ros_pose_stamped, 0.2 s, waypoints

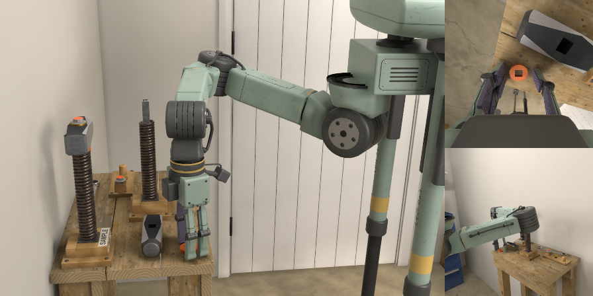R 576 166 20, 0 0 -100, 45 -89 0, 54. Base. Camera 538 1085 536, -3 -94 -33, -100 3 0
pose: {position: {x: 0.5762, y: 0.1661, z: 0.0202}, orientation: {x: -0.973, y: -0.230, z: 0.002, w: 0.001}}
gripper: {position: 0.0536}
base: {forward: 0.0000, left: 0.0000, turn_left: 0.000}

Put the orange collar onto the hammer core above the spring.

pose: {position: {x: 0.5763, y: 0.1660, z: 0.0204}, orientation: {x: -0.973, y: -0.230, z: 0.002, w: 0.001}}
gripper: {position: 0.0136}
